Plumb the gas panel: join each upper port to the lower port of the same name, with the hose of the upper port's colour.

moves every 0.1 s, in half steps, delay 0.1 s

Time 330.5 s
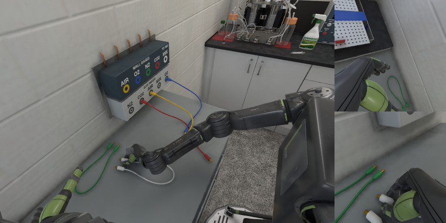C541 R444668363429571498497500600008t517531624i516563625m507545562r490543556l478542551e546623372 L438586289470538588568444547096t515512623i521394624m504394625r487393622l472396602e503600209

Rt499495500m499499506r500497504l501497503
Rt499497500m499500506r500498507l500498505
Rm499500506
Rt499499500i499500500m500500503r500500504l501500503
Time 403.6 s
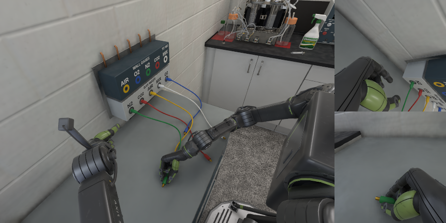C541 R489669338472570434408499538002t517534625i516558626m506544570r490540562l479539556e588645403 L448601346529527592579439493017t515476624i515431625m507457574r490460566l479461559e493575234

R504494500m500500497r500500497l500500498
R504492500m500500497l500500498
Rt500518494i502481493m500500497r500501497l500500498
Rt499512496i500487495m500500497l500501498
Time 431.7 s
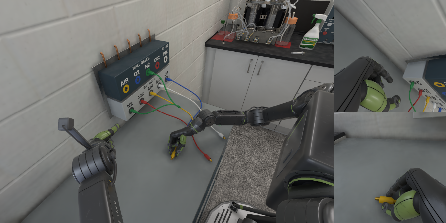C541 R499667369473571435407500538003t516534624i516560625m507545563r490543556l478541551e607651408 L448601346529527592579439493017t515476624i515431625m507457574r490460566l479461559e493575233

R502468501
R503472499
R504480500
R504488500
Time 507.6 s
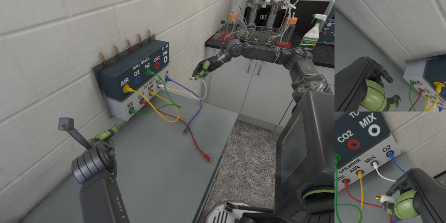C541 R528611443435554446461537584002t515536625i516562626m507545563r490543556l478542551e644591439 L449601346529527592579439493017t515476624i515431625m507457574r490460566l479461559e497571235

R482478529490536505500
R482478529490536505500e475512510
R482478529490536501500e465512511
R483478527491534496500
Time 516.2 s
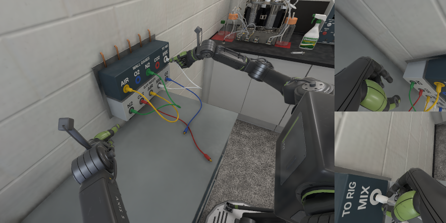C541 R500602473405529509525555580005t515532625i515560626m507544574r490540566l478539559e608605442 L448601346529527592579439493017t515476624i515431625m507457574r490460566l479461559e497571235

Rt501509497i502489496
Rt503525490i505475488m500500497r500500498l501501498
Rt505539481i508464478r500500497
R501496498t506541479i509462476m500500497r500500497l501500497
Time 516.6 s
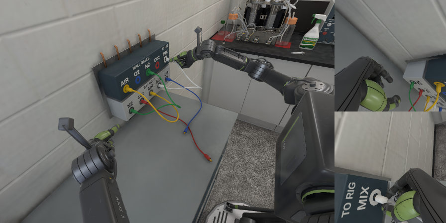C541 R500602473405530509525555580003t515533624i516557626m507544573r490540566l479539559e608605442 L448601346529527592579439493017t515476624i515431625m507457574r490460566l479461559e497571235

Rm500500497r500500497l500500498
Rm500500497r500500497l500500498
Rt506540479m500500497r500500497l500500498
Ri509461476m500500497r500500497l501501498
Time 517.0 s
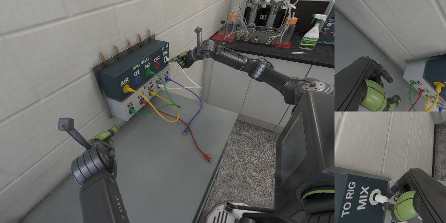C541 R500602473405530509525555580001t515534624i516556625m507544569r490540562l479540556e608605442 L449601346529527592579439493017t515476624i515431625m507457574r490460566l479461559e497571235

hold
Rt506541478m500500497r500501497l500501498
hold
Ri509460475m500500497l500500498
hold
Rm500501498r500501499l500501499
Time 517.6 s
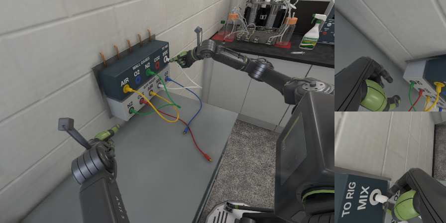C541 R500602473405530509525555580001t515535624i516557626m507544563r490541557l478541552e608605442 L449601346529527592579439493017t515476624i515431625m507457574r490460566l479461559e497571235

R498496499
R497496501
R493494503r499502499
R490492505
R485492505
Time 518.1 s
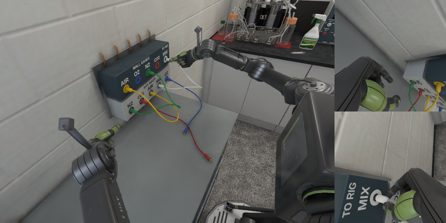C541 R500602474405530509525555580001t513535624i516557626m507545562r490543556l478542551e607605442 L449601346529527592579440493017t515476624i515431625m507457574r490460566l479461559e497571235

R480492506
R477492506
R474492507
R472492506
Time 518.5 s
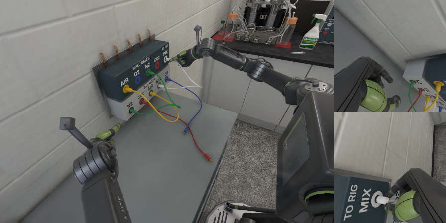C541 R499601475405531510526555579000t509536623i516557626m507545562r490543556l478542551e605605442 L450600346529527592579440493017t515476624i515431625m507457574r490460566l479461559e497571236

R472494506
R472494506
hold
hold
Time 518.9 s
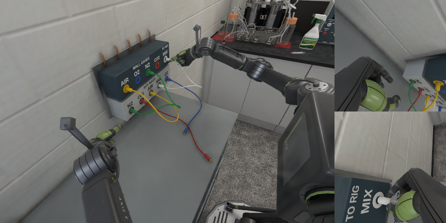C541 R499601475405531510526555579000t505536623i516557626m507545562r490543556l478542551e604605442 L450600345529527592580440493017t515476624i515431625m507457574r490460566l479461559e497571236

hold
R477496499
R479496496e497494501
R481494493
R483494489
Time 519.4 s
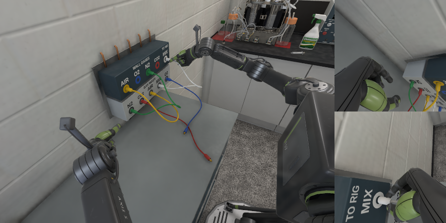C541 R499601475405531510526555579000t505537623i516557626m507545562r490543556l478542551e605603442 L449601346529527592579440493017t515476624i515431625m507457574r490460566l479461559e497572236

R480494490
R477492492
R472492496
R468492498
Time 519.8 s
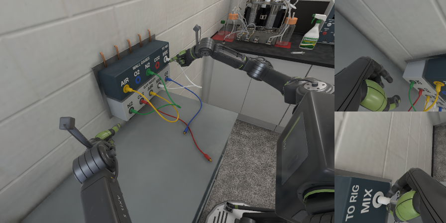C541 R499601475405531510527555579000t505537623i516558626m507545562r490543556l478542551e605604442 L449601346529527592579440493017t515476624i515431625m507457574r490460566l479461559e497572236

R464494501
R466496502
R471496498
hold
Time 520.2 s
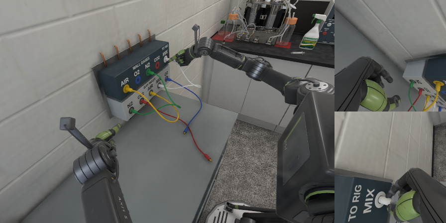C541 R498601475405531510527555579000t504536623i516557625m507545562r490543556l478542551e603604442 L450600346529527592579440493017t515476624i515431625m507457574r490460566l479461559e497572235

hold
hold
hold
R475496498
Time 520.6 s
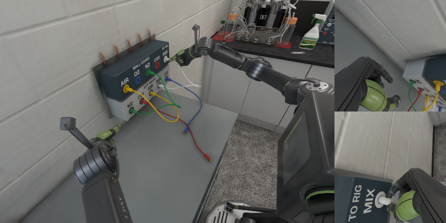C541 R498601475405531510527555579000t504536623i516557625m507545562r490543556l478542551e603604442 L450600346529527592580440493017t515476624i515431625m507457574r490460566l479461559e497572236

R481498497
R491498496
R499498494
R502498494
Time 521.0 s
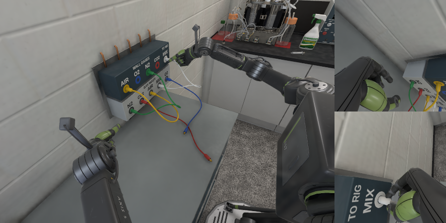C541 R498601475405531510526555579000t505536623i516557625m507545562r490543556l478542551e604604442 L449601346529527592579440493017t515476624i515431625m507457574r490460566l479461559e497572235

R504496493
R504496493
hold
hold
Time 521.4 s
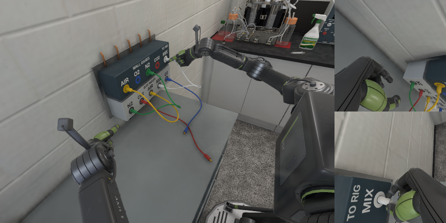C541 R498601475405530510525555580000t506536623i517556625m507545562r490543556l478542551e606604442 L448601346529527592579439493017t515476624i515431625m507457574r490460566l479461559e497571235

hold
Rt513539480i508461476
Rt512529488i505471485m500500502r500499502l500499501
Rt510507497i501493496m499499507r500499503l501497503
Rt509491501i499510500m499500507r500498508l501498507
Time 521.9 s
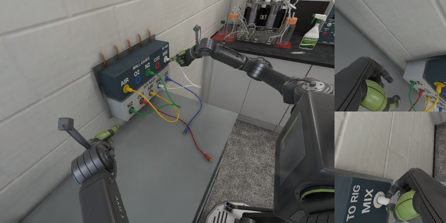C541 R499601475405530510525555580000t506535623i517556625m507545564r490542557l478541552e607604442 L448601346529527592579439493017t515476624i515431625m507457574r490460566l479461559e497571235

Rt509489501i498513500m500499508r500499505
Rt507489501i498513500l500500504
Rt502495501i499506500m500499504r500500502l500500502
Rt500499500i500501500
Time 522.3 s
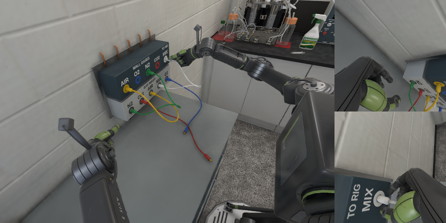C541 R499601475405529509525555580018t517524624i515570625m507543573r490541563l478539559e607604442 L449601346529527592579440493017t515476624i515431625m507457574r490460566l479461559e497571235

Rt498501500r500500502
Ri500499500r500500502
R504496498
R510492499
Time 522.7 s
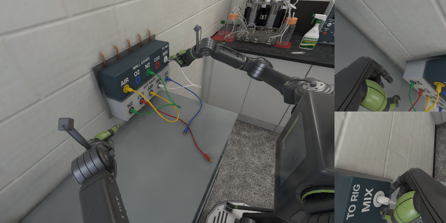C541 R499601475405530509525555580017t515524624i515570625m506543574r490541566l478539559e607604442 L449601346529527592579439493017t515476624i515431625m507457574r490460566l479461559e497571235

R517486499
R533478497
R547472494
R558470487
